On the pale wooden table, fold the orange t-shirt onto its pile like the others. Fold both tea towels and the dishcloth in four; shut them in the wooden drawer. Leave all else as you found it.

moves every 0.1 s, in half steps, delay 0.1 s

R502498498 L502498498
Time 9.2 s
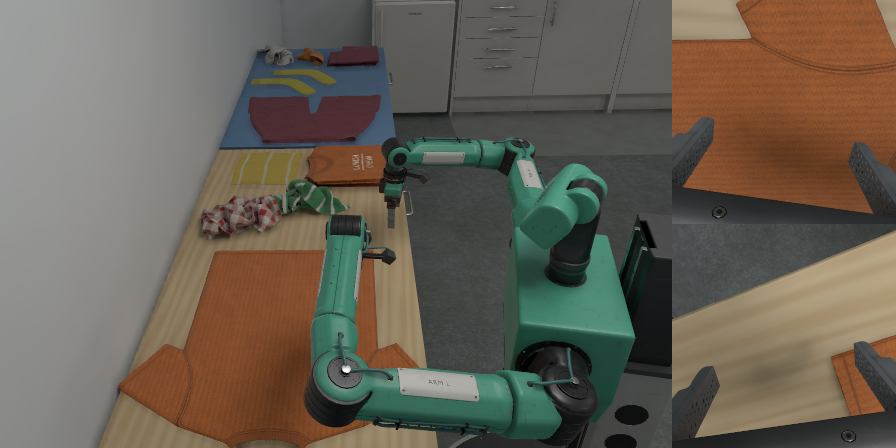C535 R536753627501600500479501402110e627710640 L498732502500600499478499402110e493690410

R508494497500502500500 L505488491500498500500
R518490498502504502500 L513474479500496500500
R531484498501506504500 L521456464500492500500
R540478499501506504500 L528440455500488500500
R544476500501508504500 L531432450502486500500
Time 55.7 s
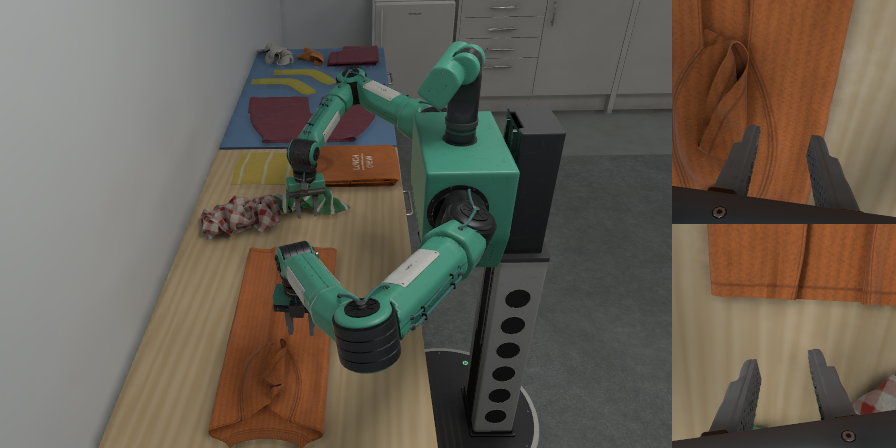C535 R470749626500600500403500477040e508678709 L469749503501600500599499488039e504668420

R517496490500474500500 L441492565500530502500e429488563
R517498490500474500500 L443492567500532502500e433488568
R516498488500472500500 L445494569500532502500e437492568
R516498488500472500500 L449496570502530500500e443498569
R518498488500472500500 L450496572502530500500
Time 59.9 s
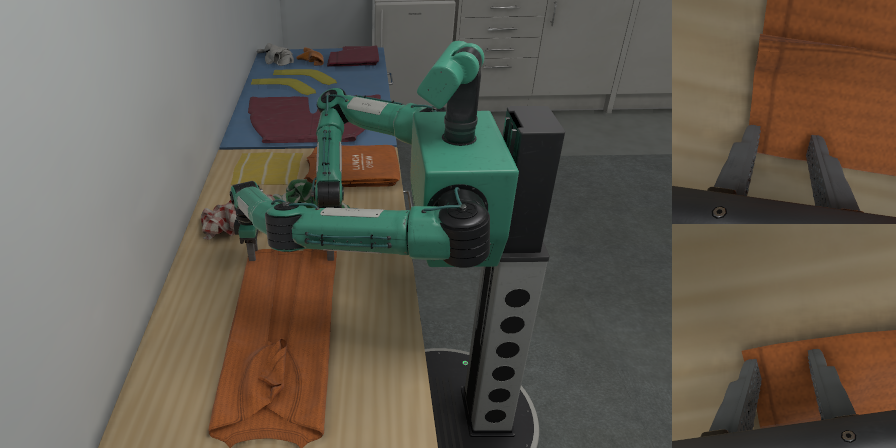C535 R488775610500600500497500400040e494690697 L427775611500600500497500400039e466692531

R502510500 L502510496
L502506496
R502504500 L502504498
hold
hold
R502502498 L502504496
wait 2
R502502498500500500494 L502504496500500500495
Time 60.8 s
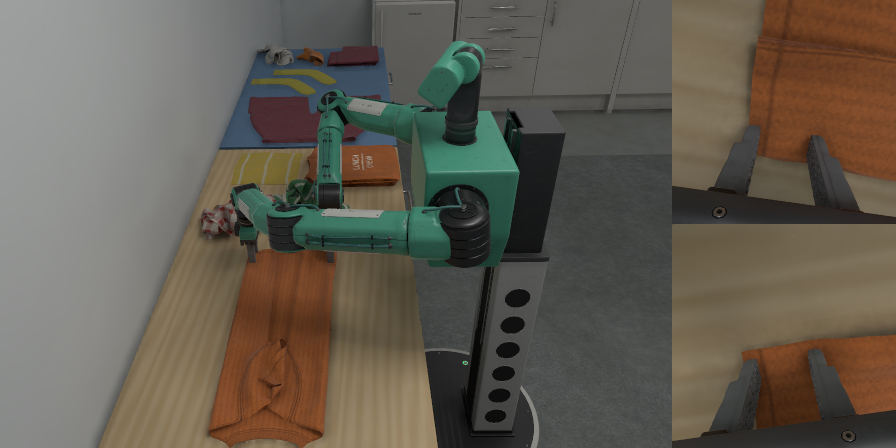C535 R488776610499600500497500400040e494692697 L427776611500600500498500400039e466693531

R502504496 L503504494
R501502494500500498490 L501504492500500500493
R501502492 L501504490
R501504492500500500493 L501504490498500500495
R501502490 L502504488
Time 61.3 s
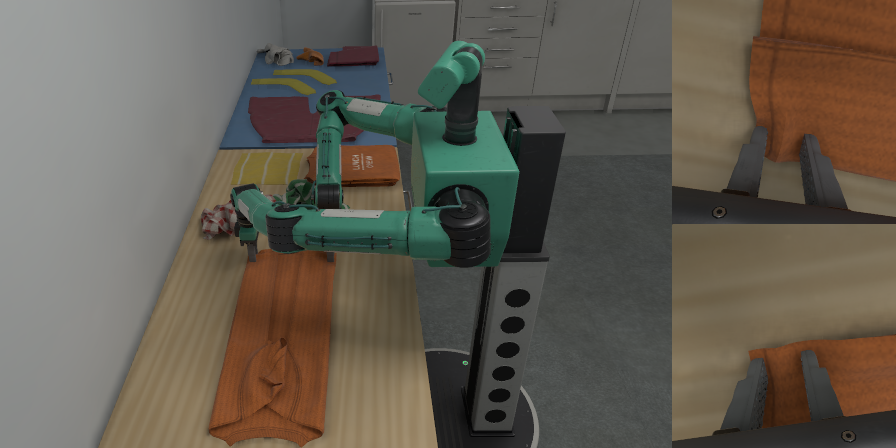C535 R487776609500600501497501400029e493692696 L427776611500600501497501400027e466693530

R501502490498500500495 L502504488500500498494
R501502490 L502504488
R503502492500500500493 L501504490500500500494
R503504492 L502504488
R501502490500498500497 L504504488500500500496
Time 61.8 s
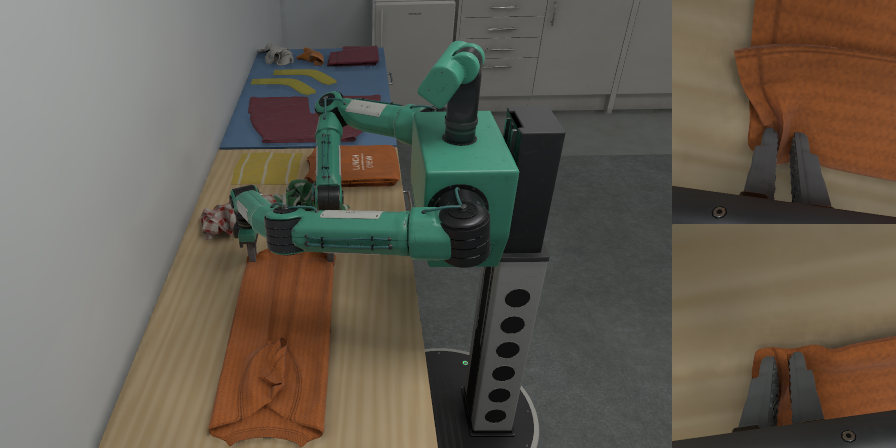C535 R487776607500600500497500400011e492692695 L427776609500600500497500400011e465693528

R501502490 L502504488
R501504492500500500495 L501504490
R503502494
R503502494 L503504492
hold
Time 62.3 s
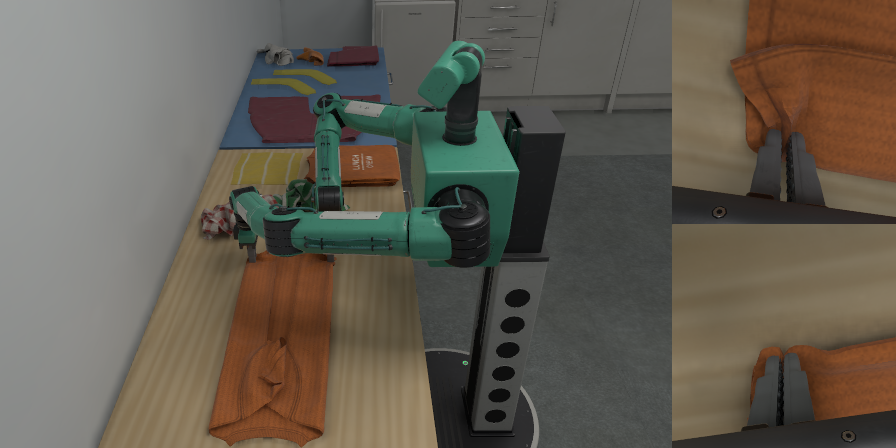C535 R487776606499600500497500400002e491693693 L427776607500600501497501400006e465693526

R502504496
hold
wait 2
R502502498500500498500 L501506496
hold
L503504494
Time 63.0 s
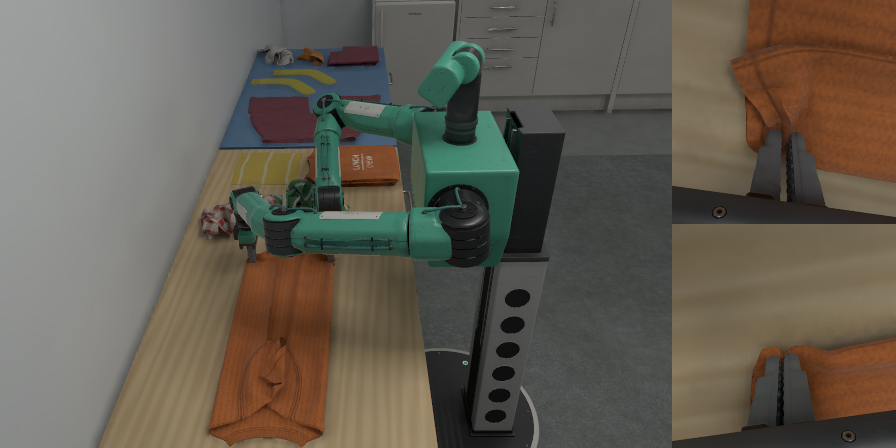C535 R487776605500600500497500400002e491693693 L427776607500600501497501400006e465693526

R502504496
hold
hold
hold
R502502498
hold
R502504498
hold
hold
hold
hold
hold
hold
hold
R502502498
hold
hold
R502504498
hold
hold
hold
hold
hold
hold
hold
hold
hold
hold
hold
R502502498
hold
R502504498
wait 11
R502488496 L501492494498500500500
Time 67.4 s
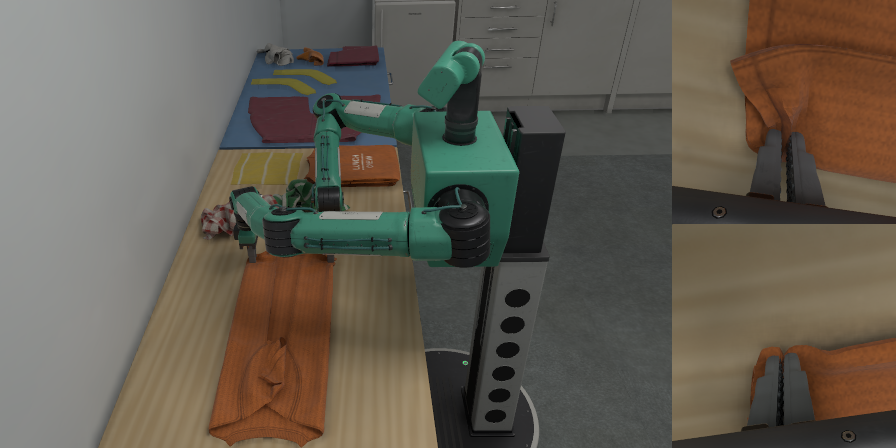C535 R487777605500600500497500400002e491693693 L427776607500600501497501400006e465693526

R501472492 L501476490
R502456486 L500456484500500500495
R503444478 L501442478500500500500
R503440474 L501438474
R501440474 L502440472
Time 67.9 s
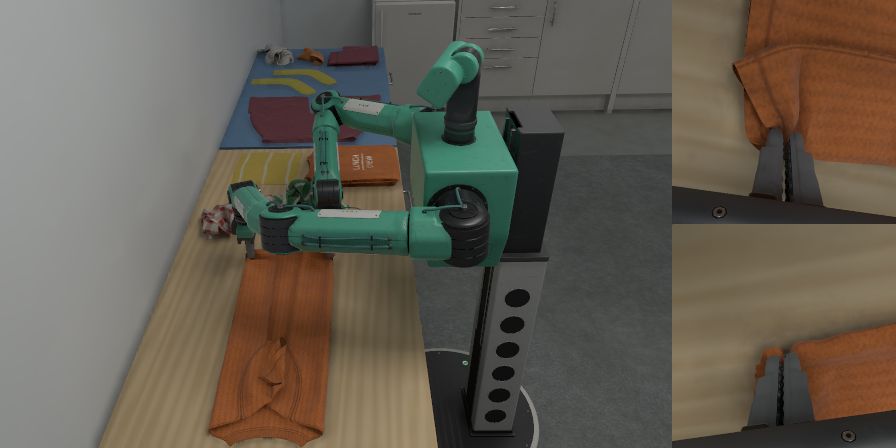C535 R487768603500600500497500400002e489689692 L427769604500600500497500400004e463687522

R502444470e479468477 L502444470
R502446468e477466475 L500446468
R501448462 L501446464
R501450460 L501448460
R501452458 L501450458
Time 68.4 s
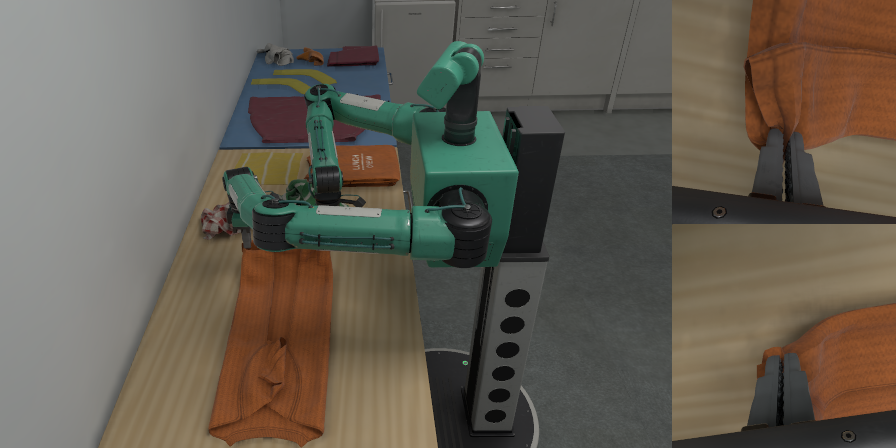C535 R487754595500600500497500400002e483681685 L427754597500600500497500400004e461678512

R501452458 L501452458
R502454456498498500500 L502454456
R502458454 L502458454
R502460450502500500500 L500458452
R503462448504500499500e473470444 L500462450502500500500
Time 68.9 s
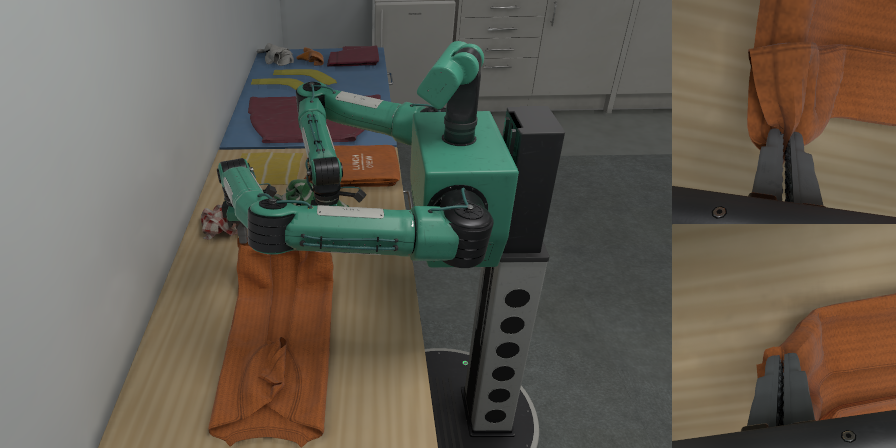C535 R487741584500600499498499400002e477675675 L426742585500600500497500400004e461670500

R501464446504500499500 L501464446504500501500
R501466446504500501500 L501466446504500499500
R501470446504500501500 L501468446504500499500
R501472446504500501500 L501470446504500501500
R503476446504500501500 L501474446504500501500e513488447
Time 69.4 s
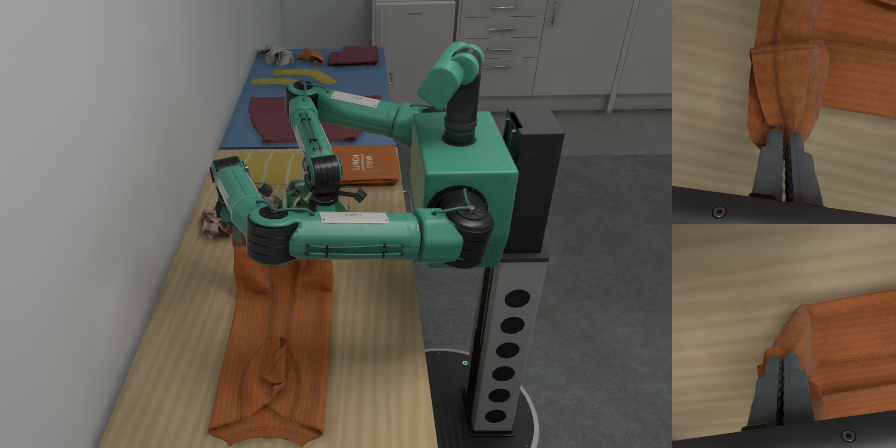C535 R486732569500600503498503400002e470668658 L426732571501600503497503400004e463666485

R503476446504500501500 L501478446504500501500e515488447
R502482454 L502484454
R502490468502500500500 L502488470502500500500
R502496486 L502492488
hold
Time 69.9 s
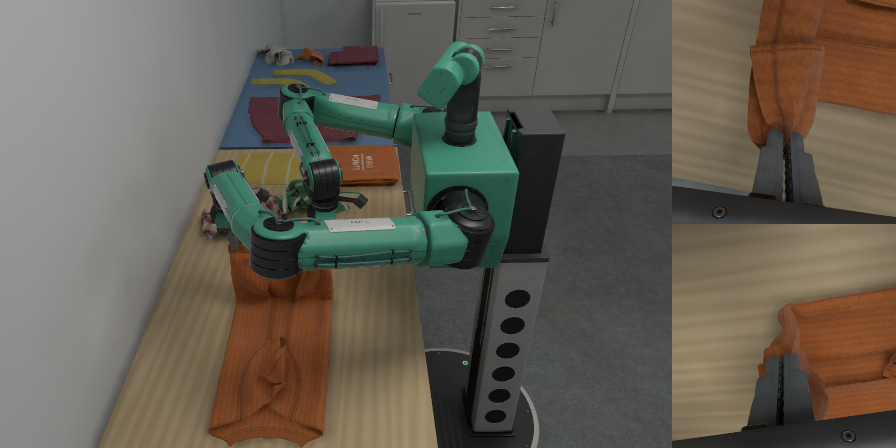C535 R486727557500600507498507400002e467664643 L426728558500600506497506400004e467663472

hold
hold
L502500500
R502498502
L502502502
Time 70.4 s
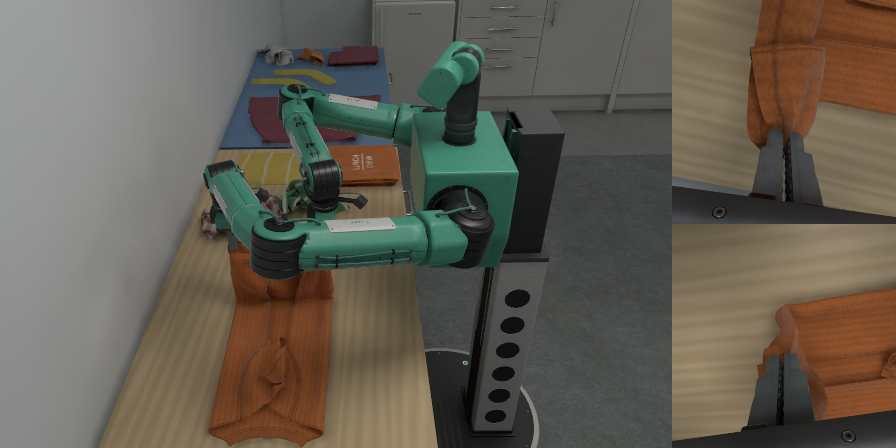C535 R486727556500600507498507400002e467664643 L426727558500600506497506400004e467663472

R504500502
R504500502
hold
hold
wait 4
B500501500
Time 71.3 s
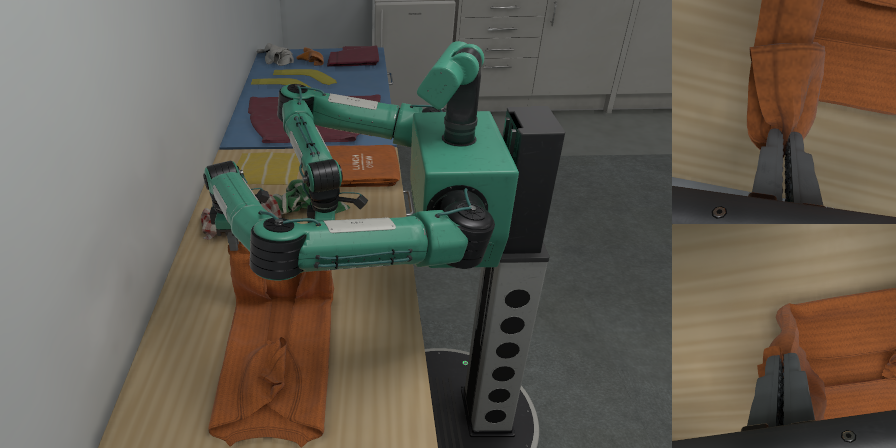C535 R486727557500600507498507400002e467664643 L426728558500600506497506400004e467663472

B500509500
B500523500
B499538499
B499549500
B499556500
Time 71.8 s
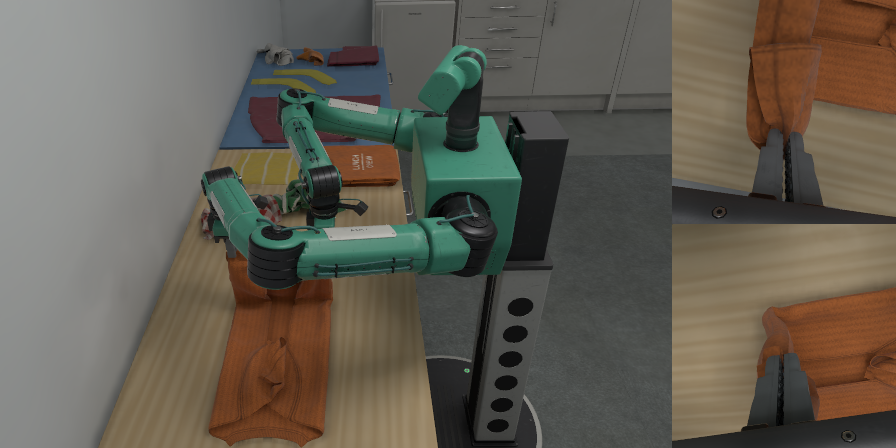C535 R486728546500600506497506400002e467664634 L425728548500600506497506400004e466663463

B499559500
B499556500
B499549500
B499539500
B499526500
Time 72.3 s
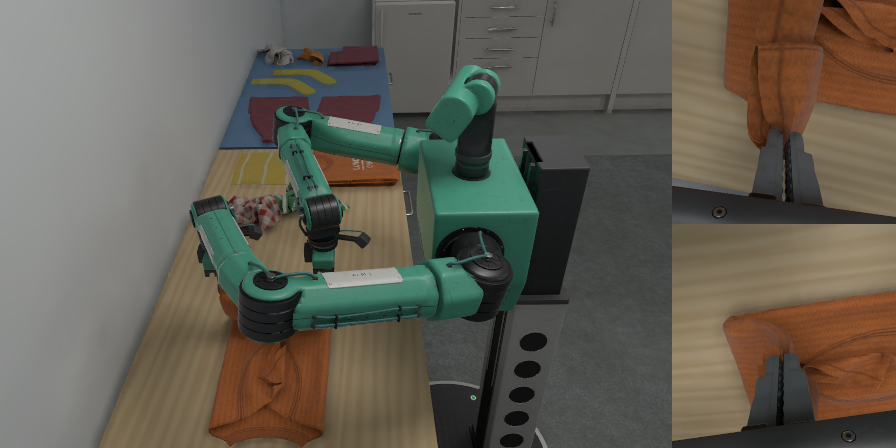C535 R486728516500600507497507400002e466664605 L425728517500600507497507400004e466663433

B500511500
hold
L501498506
hold
hold
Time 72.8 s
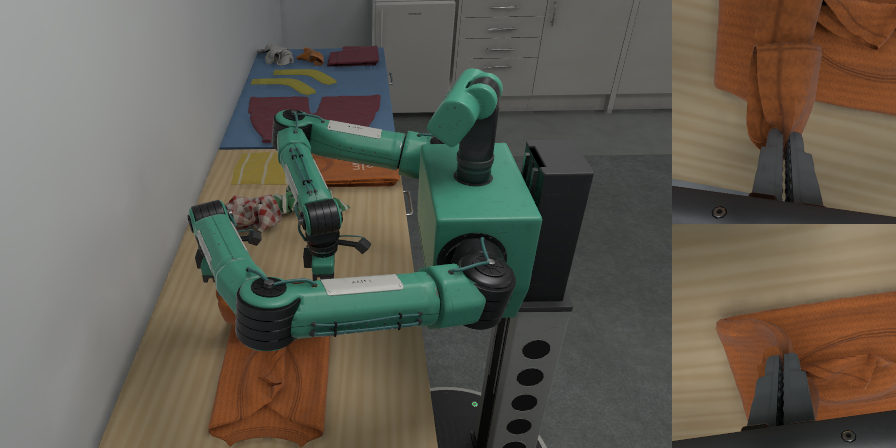C535 R485728513500600506497506400002e466664599 L425728514500600506497506400004e466663427

hold
hold
hold
hold
hold
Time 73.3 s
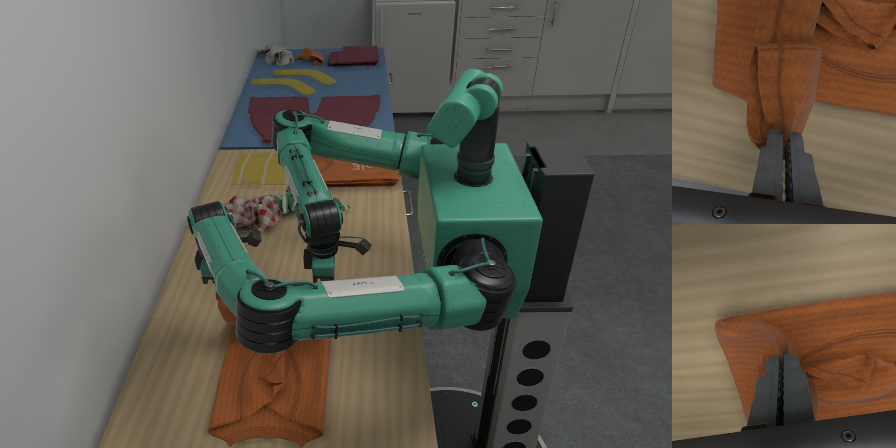C535 R486728512500600507497507400002e466664598 L425728513500600506497506400004e466663426

hold
hold
R502500486 L502498486502500500500
R500502470502500500500 L500500470504500501500
R498506449504500501500 L498506449508500501500
R500512439504500501500 L498512439508500499500
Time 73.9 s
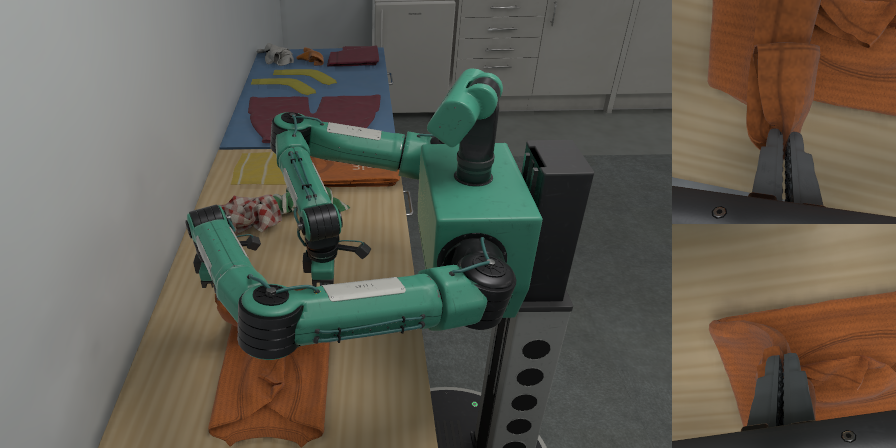C535 R485728507500600508498508400002e466664594 L425728509500600508497508400004e467664423

R500516437504500501500 L498516437508500499500
R498520439504500501500 L498518439508500499500
R498522441504500501500 L500522441508500501500
R499526443504500501500 L499524443508498501500
R501530446504500501500 L501530446508498499500e526520455
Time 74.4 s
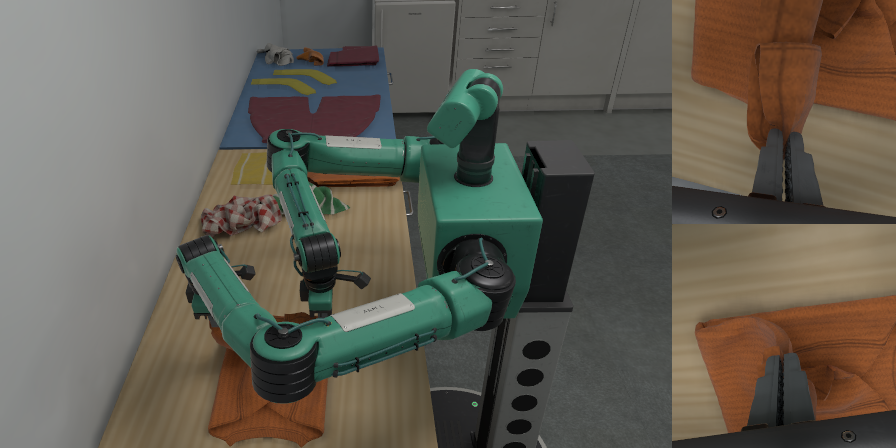C535 R484734491500599512497512401002e465667576 L424734492500599516497516401004e474669407

R501536448504500501500 L499534447508500499500
R500538450504500501500 L498538449506500501500
R500542454504500501500e509522447 L500542454504500501500
R502544456e511522447 L502544456504500501500
R501546458502500500500 L501546458506500501500
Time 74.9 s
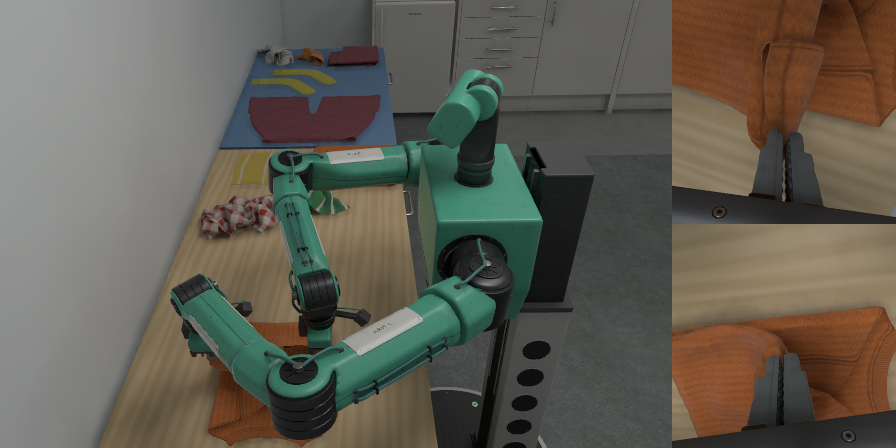C535 R483744476500599517498517401002e466673559 L423744478501598522497522403004e481675396

R501548460504500501500 L501548460506500501500
R501550462504500501500 L501550460506500501500
R501552462 L501552462
R501552464500500500500 L501552464502500500500
R502554468502500500500 L500554468502500500500
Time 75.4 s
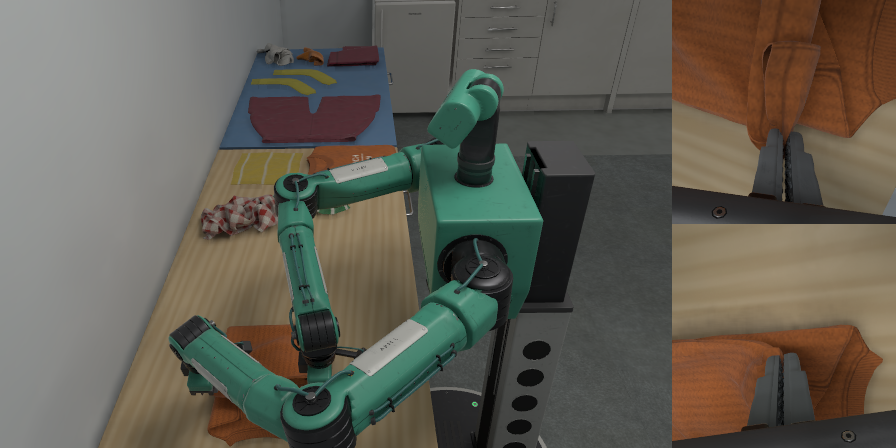C535 R483758465501598519497519402002e470681545 L423759467501596527497527404004e487683388

R502554472e520574468 L500552472504500501500
R501544480e518594486 L501544478
R501532490500502500500e517588496 L502530488
R500516498e512554498 L502514496
hold
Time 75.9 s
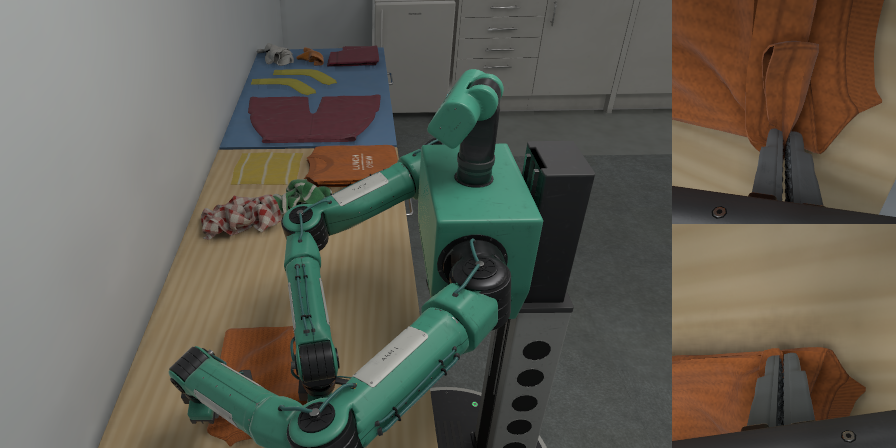C535 R483770459501598521497521402002e475700540 L423770461501596529497529404004e489689386

hold
hold
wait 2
L502496502
R504496501
L502496502502500500500
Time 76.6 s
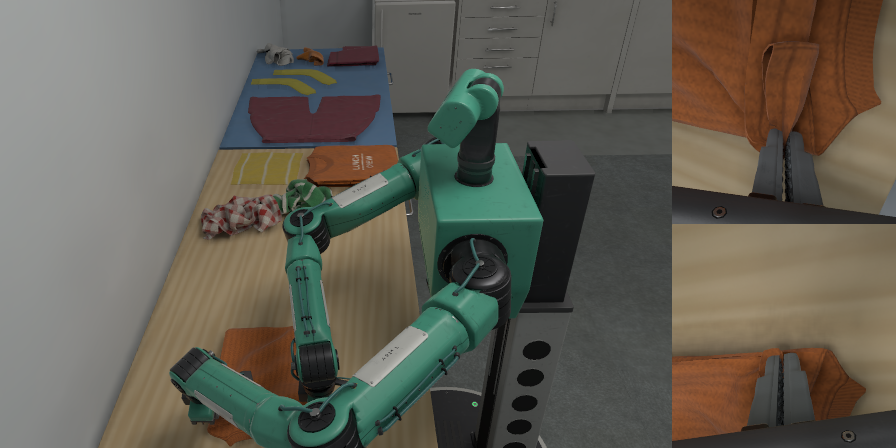C535 R483770459501598521497521402002e476702540 L423770461501596529497529404004e489689386

hold
hold
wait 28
R500498502498498500512 L502498502496500499510
R500496502496498499526 L502496500492500501524
L502496500492500501500
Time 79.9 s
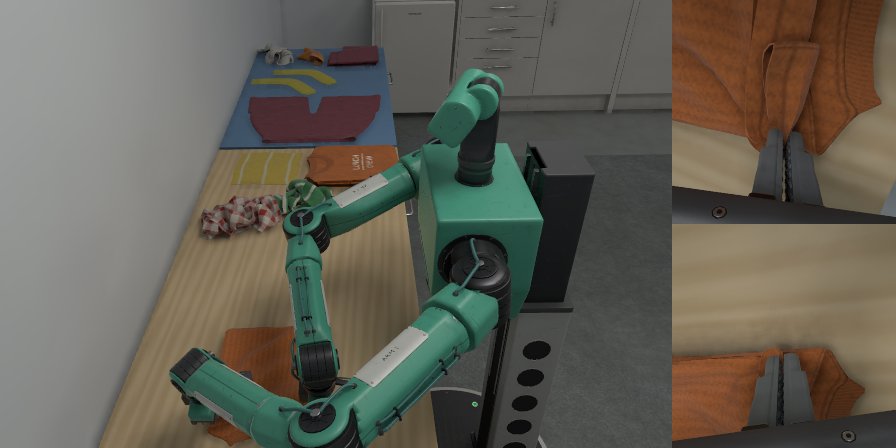C535 R483770459501598520497520402006e475702540 L423770461501596529497529404008e489689386

R502496502496500501500 L502496500494498501500
hold
L502496500498500500500
hold
L502498502
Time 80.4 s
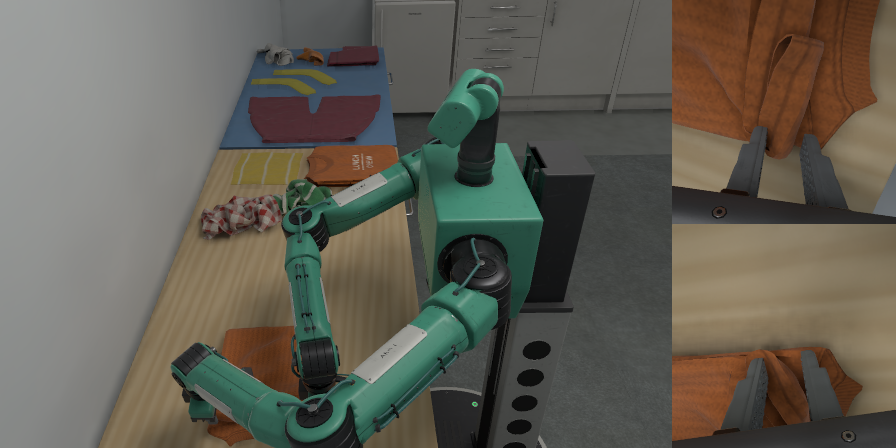C535 R483770459500598517498517402028e475702541 L423770460500597524498524403028e488688387

hold
R501498496498500500500 L502498498496500499500
R502500488492500499500 L501498490490500501500
R503500480486500500500 L500500482482500502500
R502500472482502502500 L502500472474500501500
R501500464478502501500 L502500466470500500500
